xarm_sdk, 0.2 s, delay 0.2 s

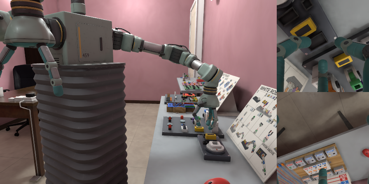R 329 -381 349, 0 0 -100, 49 87 0, 142, tips 0 -82 147, 71 41 147, -71 41 147. L 538 284 90, -6 -3 -100, -91 -41 6, 45, tips 0 30 147, 27 -15 147, -26 -15 147. Base. Camera 763 -602 413, -56 81 -18, 82 57 -2
right.set_servo_cartesian([329.4, -381.4, 348.6, 180.0, -0.3, 150.6])
right.set_gripper_position(850)
right.move_thumb(0.0, -81.8, 146.7)
right.move_index(70.7, 40.8, 146.7)
right.move_middle(-70.7, 40.8, 146.7)
left.set_servo_cartesian([538.4, 284.2, 90.2, 176.3, -0.4, -65.6])
left.set_gripper_position(268)
left.move_thumb(0.0, 30.4, 146.6)
left.move_index(26.7, -15.0, 147.0)
left.move_middle(-26.2, -15.1, 146.7)
base.move(0.0, 0.0, 0.0)

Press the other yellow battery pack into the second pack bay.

right.set_servo_cartesian([328.6, -380.0, 349.3, 180.0, -0.2, 150.6])
left.set_servo_cartesian([486.0, 353.0, 82.3, 179.7, -0.1, -64.8])
left.set_gripper_position(267)
left.move_thumb(0.0, 30.5, 146.7)
left.move_index(26.6, -15.1, 147.0)
left.move_middle(-26.5, -14.8, 146.8)
base.move(-0.1, 0.0, 0.0)
